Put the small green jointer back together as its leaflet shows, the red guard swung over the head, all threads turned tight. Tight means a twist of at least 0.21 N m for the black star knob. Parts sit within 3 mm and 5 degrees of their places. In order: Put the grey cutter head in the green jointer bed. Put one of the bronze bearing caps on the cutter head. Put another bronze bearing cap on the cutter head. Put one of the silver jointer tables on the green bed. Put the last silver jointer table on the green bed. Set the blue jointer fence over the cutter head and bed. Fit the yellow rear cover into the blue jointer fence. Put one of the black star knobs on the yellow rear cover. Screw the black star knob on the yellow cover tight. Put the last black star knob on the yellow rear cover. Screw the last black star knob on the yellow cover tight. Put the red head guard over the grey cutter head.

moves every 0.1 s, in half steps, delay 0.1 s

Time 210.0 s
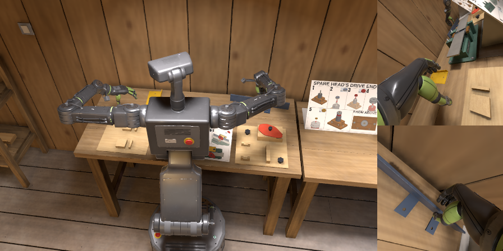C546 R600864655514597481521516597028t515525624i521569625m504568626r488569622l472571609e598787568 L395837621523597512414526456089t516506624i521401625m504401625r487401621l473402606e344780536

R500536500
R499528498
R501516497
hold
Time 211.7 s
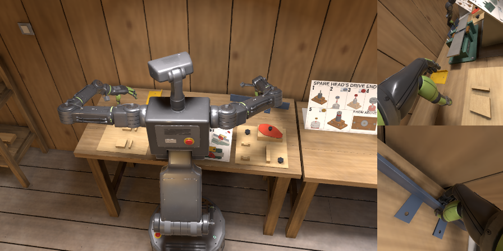C546 R600873655513597481526516595006t515535624i521556626m504557626r488555622l472558609e596792571 L395837621523597512414526456089t516506624i521401625m504401625r487401621l473402606e344780536

Rt502513495i499491496m500494498r500497499l500494500
Rt503526488i498483493m501490496r501494497
Rt505535482i498479491m501489495r501492496
Rr501493497
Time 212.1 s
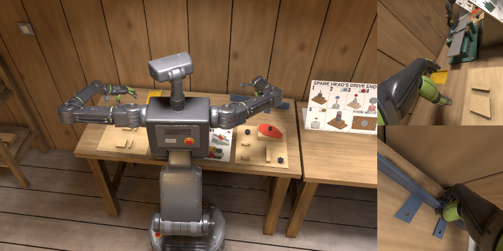C546 R600873655513597481525516595003t515537624i520555625m504555625r487554622l472552609e596792571 L395837621523597512414526456089t516506624i521401625m504401625r487401621l473402606e344780536

Rl500499500
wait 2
Rm499500500r500505500l498510501
Rm499499500r500507500l496513503
Rr500508500l497513502
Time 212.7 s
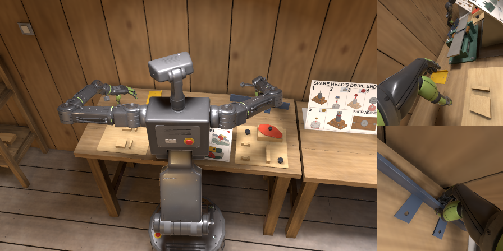C546 R600873655513597481525515596002t516537624i522555626m504555625r487554622l472553609e596792571 L395837621523597512414526456089t516506624i521401625m504401625r487401621l473402606e344780536

Rt504532483i497479490m500496500r500503500l498514501
Ri497478489m501494498r500498500l499513500
Rm501492497r500496500l501510500
Rm501490495r500496500l501506500
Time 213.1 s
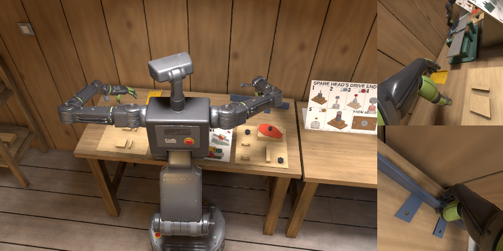C546 R600873655513597481526515595002t516538623i522556626m503557627r487560622l469572612e596792571 L395837620523597512414526456089t516506624i521401625m504401625r487401621l473402606e344780536

Rm501489494l500504500
hold
hold
R499488498
R499474498
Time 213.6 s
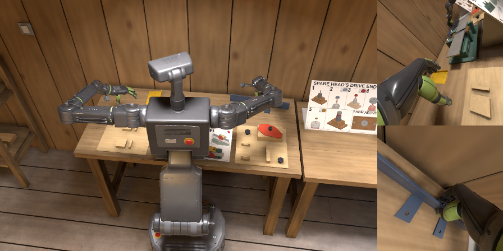C546 R600873655513597481526515595002t515538623i521555626m504556626r487556622l469580612e596792571 L395837621523597512414526456089t516506624i521401625m504401625r487401621l473402606e344780536

R499456498
R500438500
R498430501
R496444501
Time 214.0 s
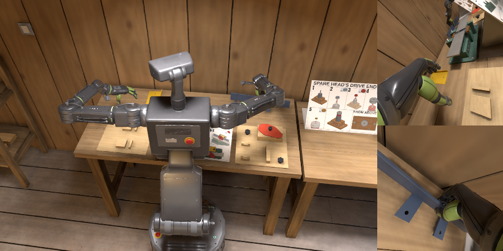C546 R600867655513597480526516595002t516539623i521556626m504556626r487556622l469580612e598789569 L396837621523597512414526456089t516506624i521401625m504401625r487401621l473402606e344780536

R496468501
R497486499
hold
hold
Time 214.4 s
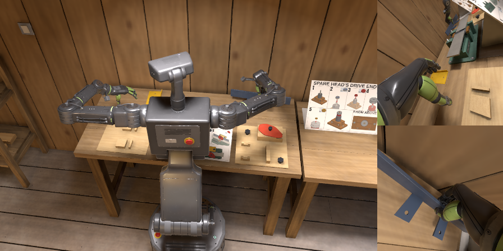C546 R600862655513597481526516595002t516539623i521556626m504556626r487556622l469580612e598787568 L395837621523597512414526456089t516506624i521401625m504401625r487401621l473402606e344780536

hold
hold
R495484498
hold
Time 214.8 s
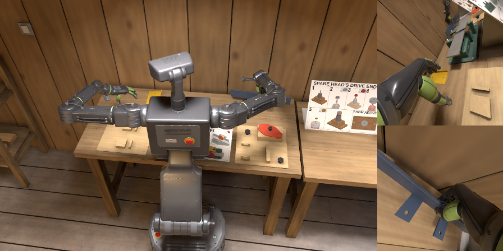C546 R600862655513597481526516595002t516539623i521556626m504556626r487556622l469580612e598787568 L395837621523597512414526456089t516506624i521401625m504401625r487401621l473402606e344780536

hold
hold
R497476497
R497462497
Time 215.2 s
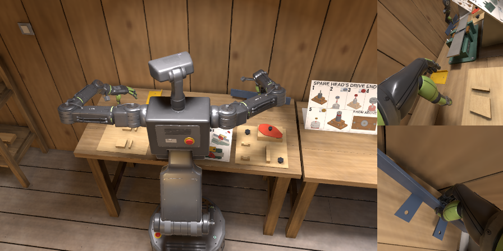C546 R600861655513597481526516595002t516539623i521556626m504556626r487556622l469580612e598787568 L395837621523597512414526456089t516506624i521401625m504401625r487401621l473402606e344780536

R497446499e503478497
R497436499e503476497
R497436497e503478497
R497444497e501482502
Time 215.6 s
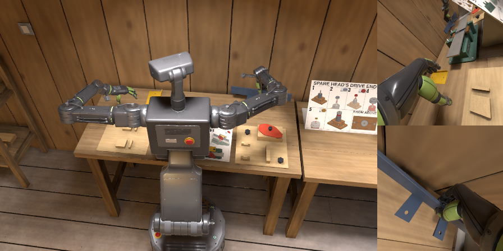C546 R600853655513597481526515595002t516539623i521556626m504556626r487556622l469580612e600784567 L396837621523597512414526456089t516506624i521401625m504401625r487401621l473402606e344780536

R497456497500496500500e502484499
R494464494500492500500
R494466489500488500500
R494462489501484502500
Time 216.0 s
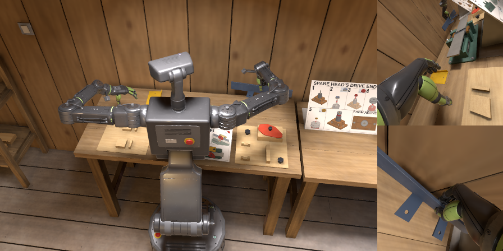C546 R599846654514597481523515596002t516539623i521556626m504556626r487556622l469580612e601780565 L395837621523597512414526456089t516506624i521401625m504401625r487401621l473402606e344780536

R491462486501480502500
R487462481500478500500
R483462476500474500500
R478462474500468500500
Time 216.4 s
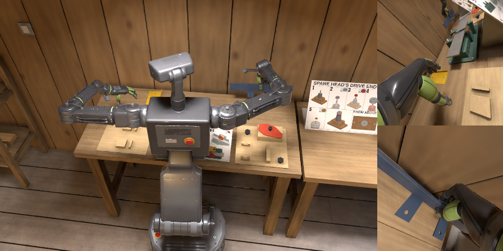C546 R598840652516597484509515598002t516539623i521556626m504556626r487556622l469580612e603779561 L395837621523597512414526456089t516506624i521401625m504401625r487401621l473402606e344780536

R472464470500466500500
R469464469501464502500
R467466467501464502500
R463470469501464502500
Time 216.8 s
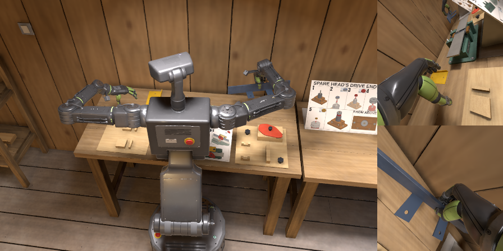C546 R593834646519597488483515597002t516539623i521556626m504556626r487556622l469580612e606778554 L395837621523597512414526456089t516506624i521401625m504401625r487401621l473402606e344780536

R457472471500462500500
R455474470500462500500
R453474470501464502500
R452476473501464502500e501492496
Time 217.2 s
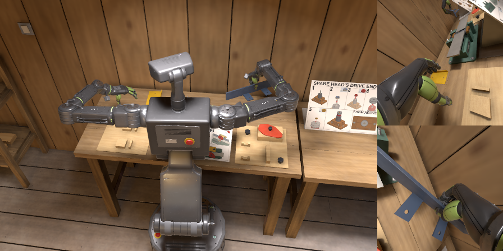C546 R585830640521598495456514589002t516539623i521556626m504556626r487556622l469580612e608778549 L395837621523597512414526456089t516506624i521401625m504401625r487401621l473402606e344780536

R450478474500462500500e500492500
R446480475500462500500e499494503
R444482476498464501500
R445482477498464501500
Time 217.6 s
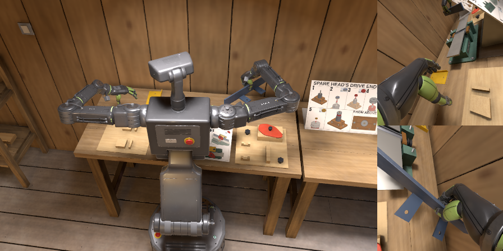C546 R574828635521598502433513573002t516539623i521556626m504556626r487556622l469580612e608777548 L395837621523597512414526456089t516506624i521401625m504401625r487401621l473402606e344780536

R444482480499464503500
R442484481501464502500
R442486481500462500500
R442486481498462501500
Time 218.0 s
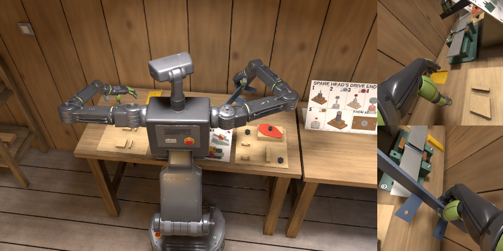C546 R562826631519598508415513551002t516539623i521556626m504556626r487556622l469580612e608777550 L395837621523597512414526456089t516506624i521401625m504401625r487401621l473402606e344780536

R441486483498464501500
R439488486500464500500
R440490488501464502500e483496536
R443490489501462502500e480492539
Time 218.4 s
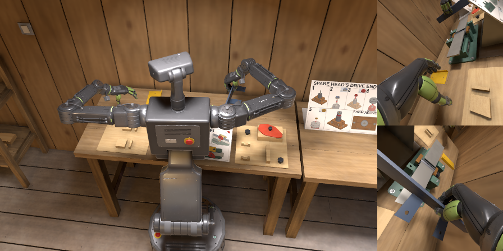C546 R549826628516598512404513525002t516539623i521556626m504556626r487556622l469580612e605778556 L395837621523597512414526456089t516506624i521401625m504401625r487401621l473402606e344780536

R443490489500462500500
R443490489500464500500
R443490491498464501500
R446492492498464501500
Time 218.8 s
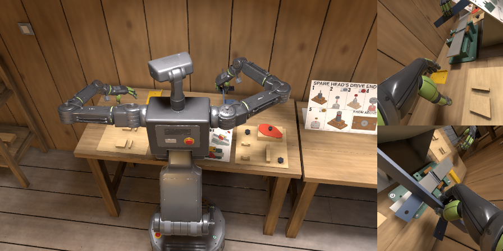C546 R534826627511598517401512493002t516539623i521556626m504556626r487556622l469580612e599777567 L395837621523597512414526456089t516506624i521401625m504401625r487401621l473402606e344780536

R447494494500464500500
R449494495500462500500
R449494495501462502500e461502546
R451496494500464500500e462500542
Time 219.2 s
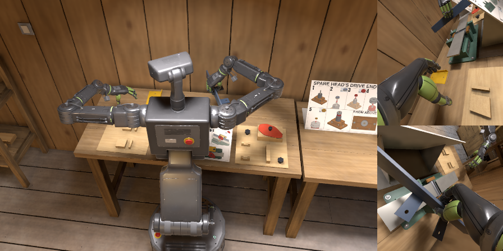C546 R524827626506598518406511468002t516539623i521556626m504556626r487556622l469580612e594778575 L395837621523597512414526456089t516506624i521401625m504401625r487401621l473402606e344780536

R456496495500464500500e458500543
R458496496500464500500e457502541
R461496497500464500500e455502540
R463498498500464500500e452502539
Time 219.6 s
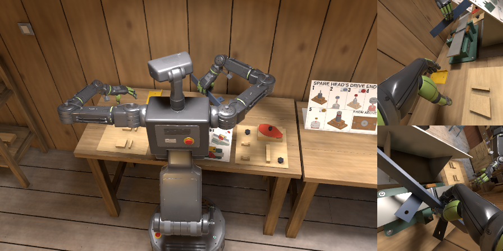C546 R513828626500598518419511443002t516539623i521556626m504556626r487556622l469580612e585779584 L395837621523597512414526456089t516506624i521401625m504401625r487401621l473402606e344780536

R465498498500464500500e455502534
R469498496500462500500e454500532
R474498499500462500500e451506530
R477500500500464500500e453504528
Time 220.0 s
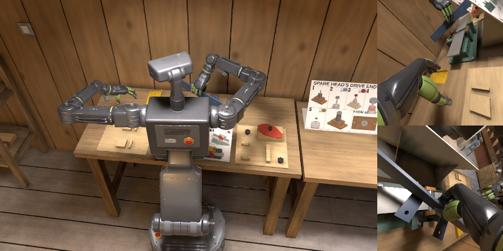C546 R505830627495598517438510422002t516539623i521556626m504556626r487556622l469580612e575780591 L395837621523597512414526456089t516506624i521401625m504401625r487401621l473402606e344780536

R480502499500464500500e454502525
R484502497499464498500e455500523
R487498498500468500500e460500519
R489498498500472500500e465502515
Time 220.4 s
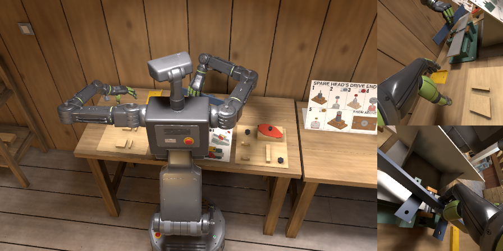C546 R499833627490599514463509408002t516539623i521556626m504556626r487556622l469580612e566782596 L395837621523597512414526456089t516506624i521401625m504401625r487401621l473402606e344780536

R493498498500474500500e467496514
R495498498502478499500
R497494497502482499500
R497494497500486500500
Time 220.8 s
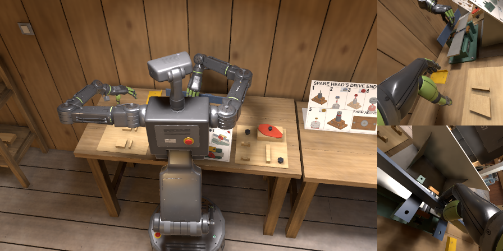C546 R497835627487599512482509402002t516539623i521556626m504556626r487556622l469580612e560782599 L395837621523597512414526456089t516506624i521401625m504401625r487401621l473402606e344780536

R499494496500490500500
R499492496
R501490497502498499500
hold
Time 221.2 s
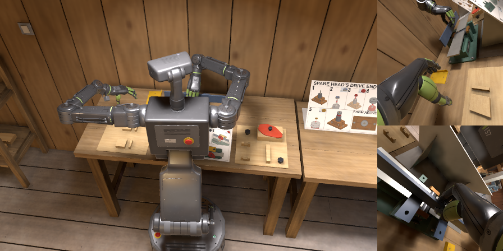C546 R496836627487599510490509401002t516539623i521556626m504556626r487556622l469580612e557783600 L395837621523597512414526456089t516506624i521401625m504401625r487401621l473402606e344780536

hold
R502490495500500500500
hold
R506498498498498501500
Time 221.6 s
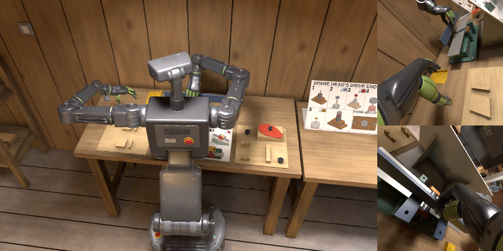C546 R496836627487599510490509401002t516539623i521556626m504556626r487556622l469580612e557783600 L395837621523597512414526456089t516506624i521401625m504401625r487401621l473402606e344780536

R508504499498496501500
R508508497
R503506497
R503506497500500500500
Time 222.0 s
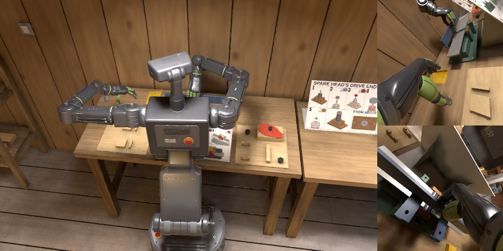C546 R497839627486599509492508401002t516539623i521556626m504556626r487556622l469580612e557785600 L395837621523597512414526456089t516506624i521401625m504401625r487401621l473402606e344780536

R501504496
R503500497
hold
hold
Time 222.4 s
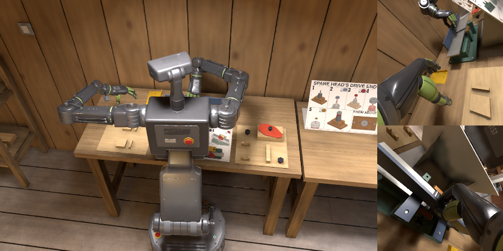C546 R497842627486599508492507401002t516539623i521556626m504556626r487556622l469580612e557786600 L395837621523597512414526456089t516506624i521401625m504401625r487401621l473402606e344780536

hold
hold
hold
R505490496
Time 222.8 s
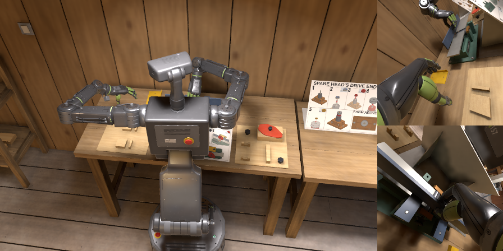C546 R497842627486599508492507401002t516539623i521556626m504556626r487556622l469580612e557786600 L395837621523597512414526456089t516506624i521401625m504401625r487401621l473402606e344780536

hold
hold
hold
R501496497
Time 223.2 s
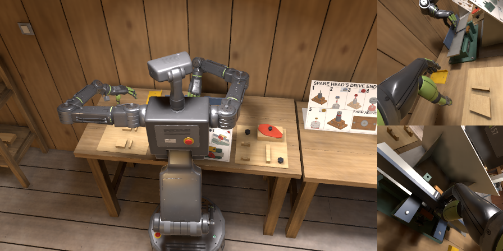C546 R497842627486599508492507401002t516539623i521556626m504556626r487556622l469580612e557786600 L395837621523597512414526456089t516506624i521401625m504401625r487401621l473402606e344780536

R501502497500502500500
R501506497e494500502
R501504497503502501500e498504501
Re500502500
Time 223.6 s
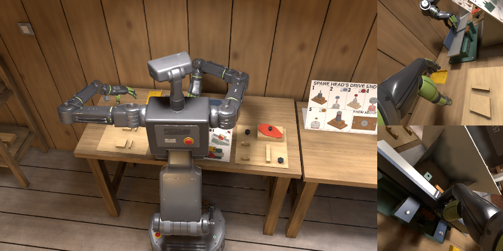C546 R497844628486599508491507401002t516539623i521556626m504556626r487556622l469580612e556787600 L395837621523597512414526456089t516506624i521401625m504401625r487401621l473402606e344780536

hold
R503492497500500500500
hold
R501498496t502525489i499483493m500499500l499503500 Lt499493500i500506500m500506500r500506500l500506502
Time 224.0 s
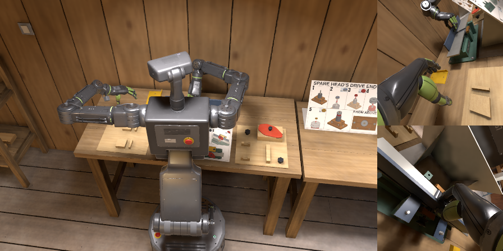C546 R497845628486599509491507401002t516539623i521556626m504556626r487556622l469580612e557788599 L395837621523597512414526456089t516506624i521401625m504401625r487401621l473402606e344779536

Rt501509497i499494498l500501500 L507498502501502502500t499487500i500512500m500512500r500513500l500511503
R503498497t500499500i499501500m500501500r500501500 L510498505499504504500t500487500i500512500m500512500r500512500l500512503
Rt500497500i499503500m500503500r500504500l500501500 L514498510500506506500t500488500i500511500m500512500r500512500l499511500
Rt500496500i500505500m500505500r500506500l499504499 L520498514501508508500t500488500i500512500m500512500r500512500l499506499
